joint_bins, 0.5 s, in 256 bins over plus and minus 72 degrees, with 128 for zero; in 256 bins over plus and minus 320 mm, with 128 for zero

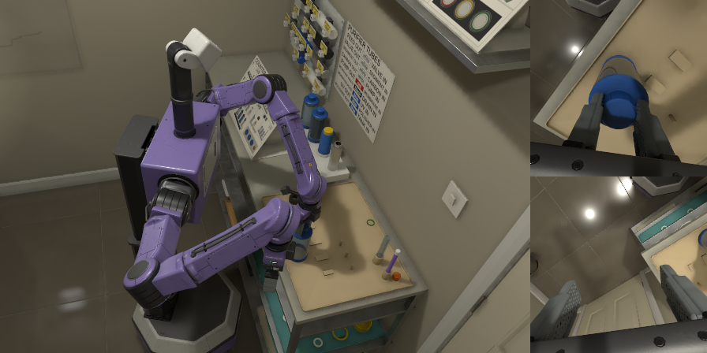R joints 169 78 43 108 -1 -156 95, 380 -409 400, 0 0 -100, 0 100 0, 94. L joints 133 -14 41 84 -9 -63 35, 463 -71 166, 0 0 -100, 59 81 0, 37. Torso joints 825. Base. Camera 376 -1026 1366, -4 70 -72, 99 13 7

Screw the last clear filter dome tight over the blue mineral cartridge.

128 128 128 128 128 128 128 255 141 138 125 138 136 124 142 74 128 128 128 128
